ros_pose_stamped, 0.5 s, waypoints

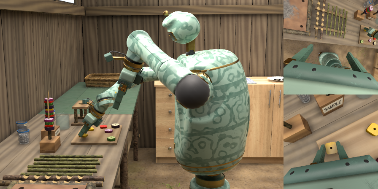R 603 -197 49, 57 -12 -81, -22 -98 0, 36. L 350 285 327, 37 -23 -90, -8 -97 21, 110. Base. Camera 180 1533 586, 7 -98 -19, -100 -7 -1
right_pose: {position: {x: 0.6031, y: -0.1974, z: 0.0495}, orientation: {x: 0.946, y: -0.106, z: 0.304, w: 0.032}}
right_gripper: {position: 0.0361}
left_pose: {position: {x: 0.3497, y: 0.2855, z: 0.3266}, orientation: {x: 0.975, y: -0.021, z: 0.191, w: 0.114}}
left_gripper: {position: 0.1100}
base: {forward: 0.0000, left: 0.0000, turn_left: 0.000}

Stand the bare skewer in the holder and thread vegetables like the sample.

right_pose: {position: {x: 0.6529, y: -0.1283, z: 0.2276}, orientation: {x: 0.951, y: 0.018, z: 0.309, w: -0.011}}
right_gripper: {position: 0.0335}
left_pose: {position: {x: 0.3495, y: 0.2855, z: 0.3267}, orientation: {x: 0.975, y: -0.021, z: 0.192, w: 0.114}}
base: {forward: 0.0000, left: 0.0001, turn_left: 0.000}
